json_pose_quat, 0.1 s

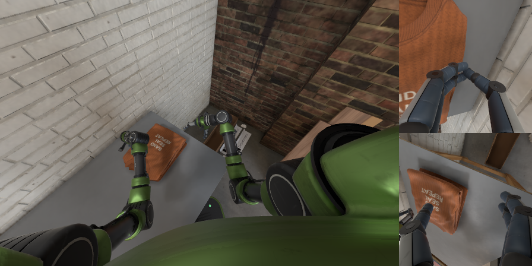R 546 -109 164, 18 37 -91, -41 -82 -41, 124, tips 0 -71 146, 12 71 146, -12 70 147. L 599 315 107, 26 31 -91, 57 72 40, 0, tips 0 4 145, 12 -4 146, -12 -4 146. Base. Head -15 58. Camera 100 -18 879, 51 -14 -85, -26 -97 0
{"right": {"position": [0.546, -0.109, 0.164], "rotation": [0.203, -0.952, 0.223, -0.045], "gripper": 0.124, "thumb": [0.000, -0.071, 0.146], "index": [0.012, 0.071, 0.146], "middle": [-0.012, 0.070, 0.147]}, "left": {"position": [0.599, 0.315, 0.107], "rotation": [0.071, 0.321, 0.924, 0.194], "gripper": 0.000, "thumb": [0.000, 0.004, 0.145], "index": [0.012, -0.004, 0.146], "middle": [-0.012, -0.004, 0.146]}, "base": [0.000, 0.000, 0.000], "head": [-0.260, 1.013]}

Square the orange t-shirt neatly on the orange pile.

{"right": {"thumb": [0.000, -0.071, 0.145], "index": [0.012, 0.070, 0.146], "middle": [-0.012, 0.071, 0.147]}, "left": {"position": [0.573, 0.338, 0.108], "rotation": [0.070, 0.320, 0.924, 0.195], "thumb": [0.000, 0.003, 0.144], "index": [0.012, -0.003, 0.146], "middle": [-0.012, -0.003, 0.146]}}
